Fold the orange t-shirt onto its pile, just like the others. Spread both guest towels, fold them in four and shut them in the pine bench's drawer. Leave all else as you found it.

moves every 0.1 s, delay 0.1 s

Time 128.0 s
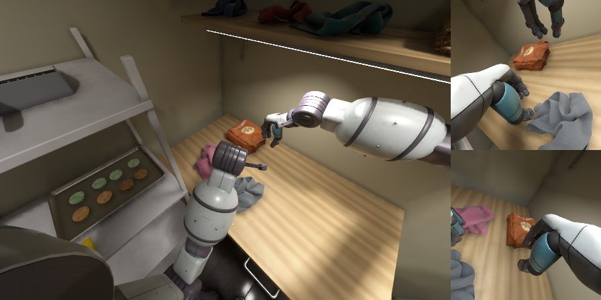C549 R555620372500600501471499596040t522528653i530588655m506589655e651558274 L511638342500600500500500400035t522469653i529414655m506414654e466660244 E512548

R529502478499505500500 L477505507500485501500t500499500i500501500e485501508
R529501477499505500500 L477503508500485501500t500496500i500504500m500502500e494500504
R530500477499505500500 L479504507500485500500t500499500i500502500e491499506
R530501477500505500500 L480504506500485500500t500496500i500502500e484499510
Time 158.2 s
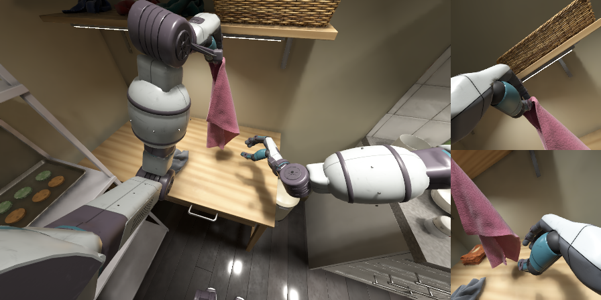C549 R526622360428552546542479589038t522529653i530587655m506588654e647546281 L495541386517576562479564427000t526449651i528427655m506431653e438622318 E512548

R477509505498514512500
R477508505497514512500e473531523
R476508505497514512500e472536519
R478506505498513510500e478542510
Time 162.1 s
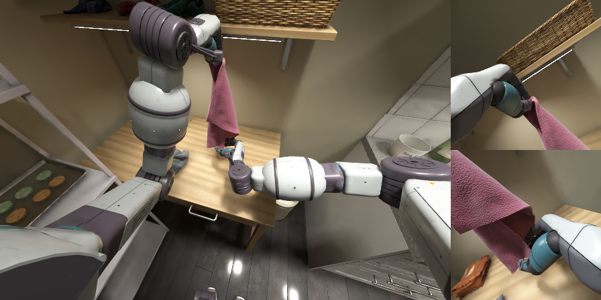C549 R498635377433538564570500572036t522529653i530586655m506587654e619586296 L495542386518577562479564427000t526449651i528427655m506431653e438622317 E512548

Rt500503500i500497500m500499500
Rt500499500i500499500
Rt500499500i500499500
Rt500505499i500496499m500498500
Rt500500501i500501500m500499500
Rt500500501i500499500
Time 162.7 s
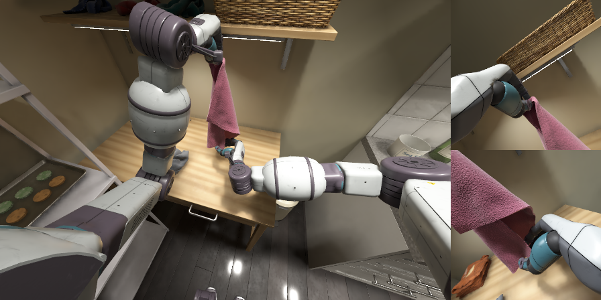C549 R498635377433538565570500572031t522532653i530582654m506585654e619586296 L495542386518576562479564427000t526449651i528427655m506431653e438622317 E512548

Rt500504499i500496499m500498499
Rt500502500i500499500m500497500
Rt500504499i500499500m500499500
Rt500507499i500497500m500499500
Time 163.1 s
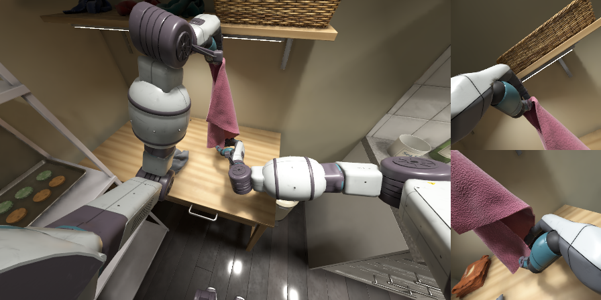C549 R498635377433538565570500572025t522536653i530579654m506582654e620586296 L495542386518577562479564427000t526449651i528427655m506431653e438622317 E512548

Rt500501500i500499500m500499500
Rt500498500i500501500m500500501
Rt500501500i500499500m500498500
Rt500499501i500500501m500499501
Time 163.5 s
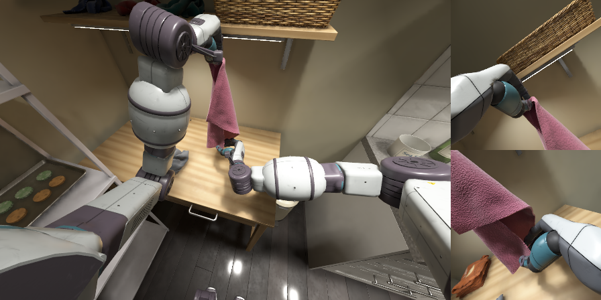C549 R498635377433538565570500572022t522538652i530578654m506582654e620586296 L495542386518577562479564427000t526449651i528427655m506431653e438622317 E512548

Rt500498501i500501501m500499500
Rt500504499i500498499m500497499
Rt500501500i500498500m500498500
Ri500499500m500499500
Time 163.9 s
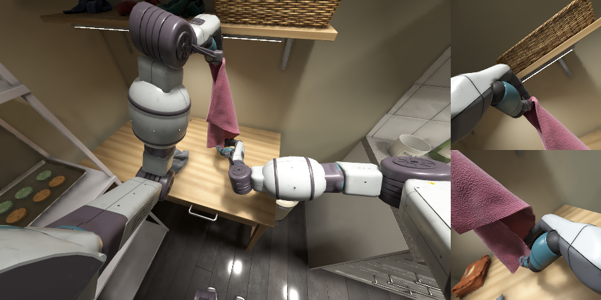C549 R498635377433538565570500572019t522539653i530577654m506579654e620586296 L495542386518576562479564427000t526449651i528427655m506431653e438622317 E512548

Rt500503500i500497500m500499500
Rt500499500i500499500
Rt500501500i500498500
Rt500507498i500495498m500497499
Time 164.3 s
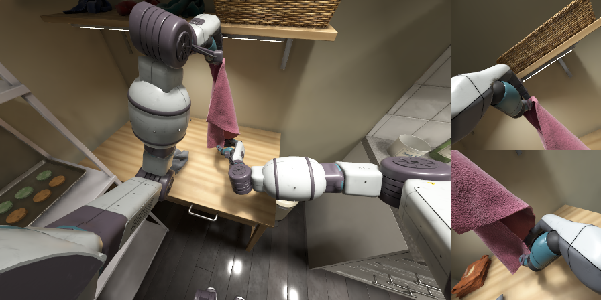C549 R498635377433538565570500572016t522540653i530575654m506578654e620586296 L495542386518577562479564427000t526449651i528427655m506431653e438622317 E512548

Rt500502500i500499500m500498500
Rt500501500i500499500m500499500
Rt500505498i500496499m500499499
Rt500499501i500501501m500498501
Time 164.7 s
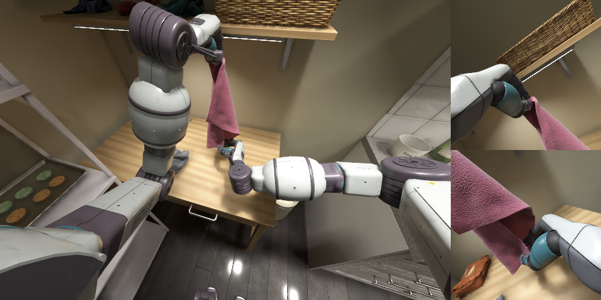C549 R498635377433538565570500572012t522543652i530574654m506576654e620586296 L495542386518576562479564427000t526449651i528427655m506431653e438622317 E512548

Rt500502500i500499500m500499500
Rt501510497i500494498m500497499
Rt502522492i500485494m500493497
Rt502521491i500486494m500492497
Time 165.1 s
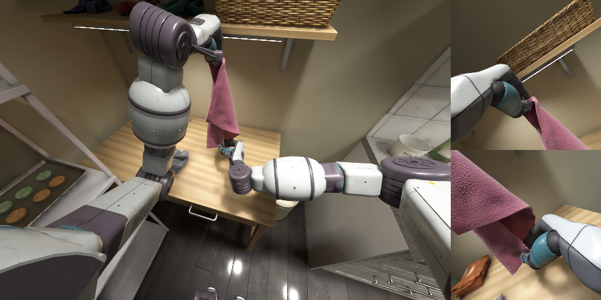C549 R498635377433538565570500572005t522546652i530571654m506574654e620586296 L495542386518576562479564427000t526449651i528427655m506431653e438622317 E512548

Rt502519493i499487495
Rt502519493
Ri499486495
Rt502519492i500485494m501496499
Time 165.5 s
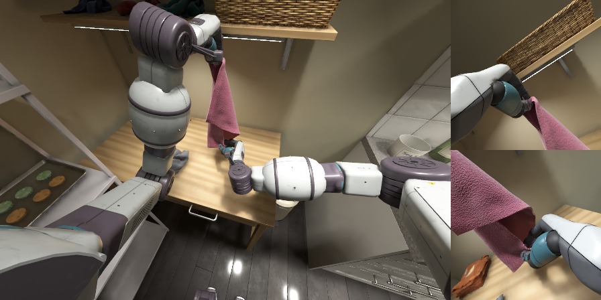C549 R498635377433538565570500572000t522551651i529570653m506569652e620586296 L495542386518577562479564427000t526449651i528427655m506431653e438622317 E512548

Ri500484494
Rt502520492
Rm500495498
Ri499484494
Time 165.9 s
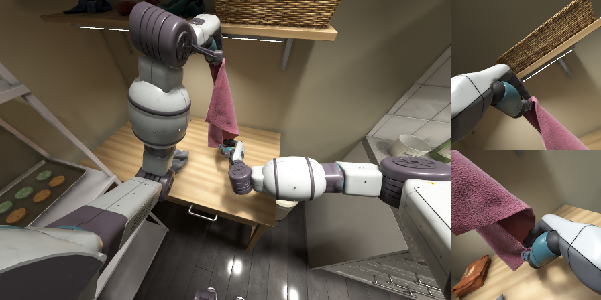C549 R498635377433538565570500572000t522551651i530569653m506569652e620586296 L495542386518577562479564427000t526449651i528427655m506431653e438622317 E512548

hold
Rt502521491
Ri500483493m500495498
hold
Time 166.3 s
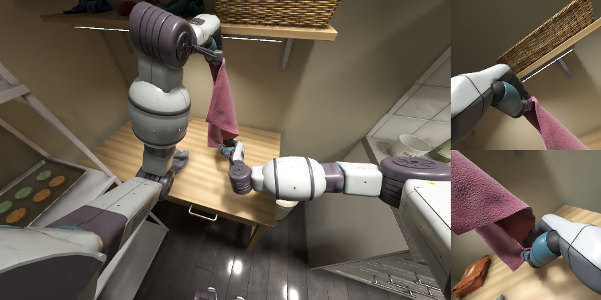C549 R498635377433538565570500572000t522551651i529569654m506568652e620586296 L495542386518577562479564427000t526449651i528427655m506431653e438622317 E512548

hold
hold
hold
hold
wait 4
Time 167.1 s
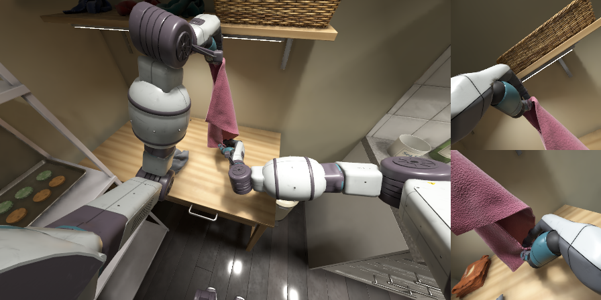C549 R498635377433538565570500572000t523551651i530569654m506567652e620586296 L495542386518577562479564427000t526449651i528427655m506431653e438622317 E512548

hold
hold
R503493500503493496500 L497503501499498500500
R507487501506487492500 L494506501499496500500
R511483502508484489500t502522491 L492508502499495500500
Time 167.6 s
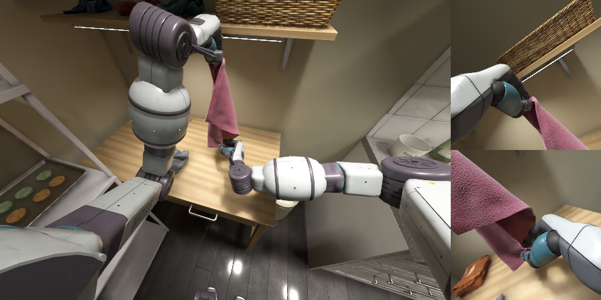C549 R498634377432538563568498574000t523551651i530569654m506567652e621585296 L494542386517577562479564426000t526449651i528427655m506431653e438622317 E512548

R512484502507483489500 L493509502499494500500
R512483503507483489500e524466493 L492510503498494500500
R512483503507483490500e522466492 L492510503498494501500
R512485503507483490500e520469491 L492511504498495501500
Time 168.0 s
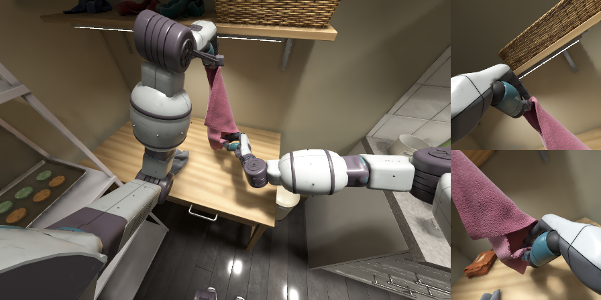C549 R502629378426542553551483584000t523551651i531569654m506567652e630573294 L491545387513578562485563424000t525449651i528427655m506431653e438624316 E512548

R514485504507483490500e520471489 L493511504499495501500
R515485504507483489500 L493513504499494500500
R515485505508483489500 L494513504498494500500
R515484506508483490500 L494513504498494500500
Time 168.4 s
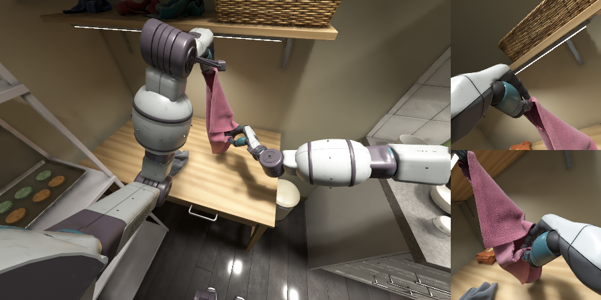C549 R507622378422550538524467591000t523551651i531569654m506566652e637561290 L487550389507579560491561421000t525449651i528427655m506431653e436626313 E512548

R515486505507482490500 L494514505498494501500e494504494
R515486505507482490500 L493514505499494501500
R515485506507483490500 L493513505499494501500
R514489505506485491500 L495514504499495500500
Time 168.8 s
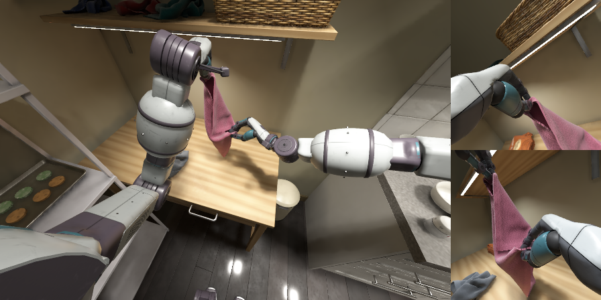C549 R513617380423558525496455589000t523551651i531569654m506566652e643556284 L485556391502581559497559419000t525449651i528427655m506431653e435628311 E512548

R513490505506486491500 L496513504499496500500
R514491504506489492500 L496512505498495500500
R517490505505493492500 L495516507497493500500
R519488505504496492500 L494518508497492500500
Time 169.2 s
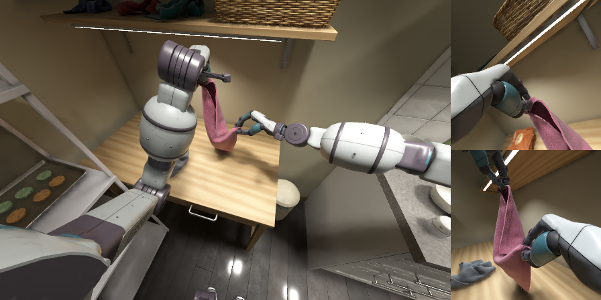C549 R519613381427566516473450583000t523551651i531569654m506566652e647565277 L482562393498582557503557418000t525449651i528427655m506431653e434631308 E512548

R520487506504496492500e506493493 L494521510497492500500
R521489506503496492500e506497493 L494523512497492499500
R522490507503497492500 L495524514497492499500
R524490508503497492500 L496525516497491500500
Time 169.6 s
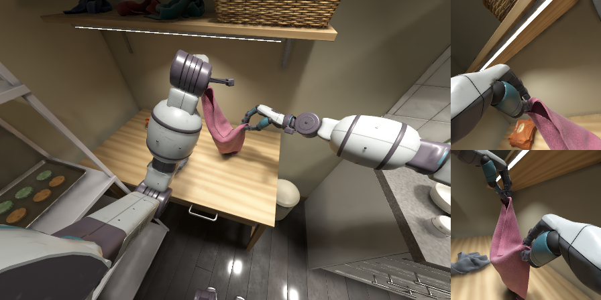C549 R526610383433573516464450578000t523551651i531569654m506566652e650564274 L480569396493584553511554416000t525449651i528428655m506431653e436633306 E512548

R524489509504497492500 L497524517497491500500
R524491509504496492500 L497524517497492500500
R523492510504497492500 L498522517497492499500
R522493510503497492500 L499520517497492499500e506499501
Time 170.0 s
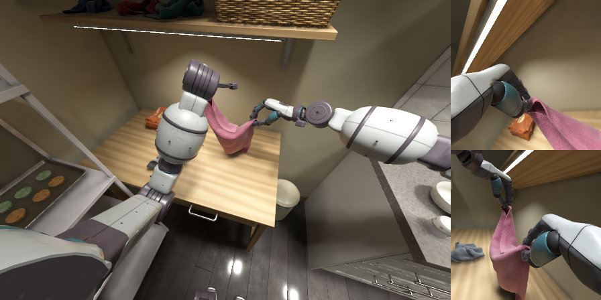C549 R536606386441579517455451574000t523551651i531569654m506566652e652563271 L478579402488587548521550416000t525449651i528428655m506431653e438635304 E512548

R520493510503497492500 L501517517497491500500
R519495511503500492500e502485501 L501515517498492500500
R518496511502507493500e505468501 L504513516498493499500e507496506
R517496510502513495500e506457500 L503510515499494499500e498492509
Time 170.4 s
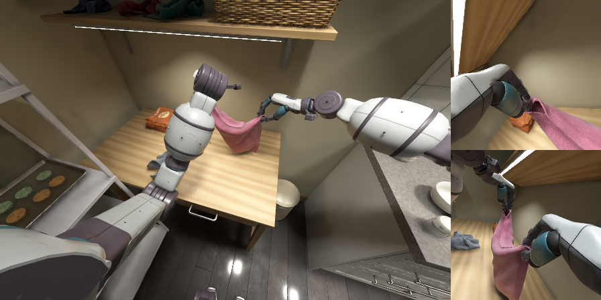C549 R545603391450584519447453570000t523551651i531569654m506566652e652561271 L478587409483589543532546417000t525449651i528428655m506431653e442634305 E512548

R514496508502513497500e504459500 L502506512500494500500e493490511
R510498506501510497500e502470500 L501507510500495500500e495493508
R509499506501509497500e501484500 L502507510499496499500
R510497508501511497500e502506496 L503506513499496499500
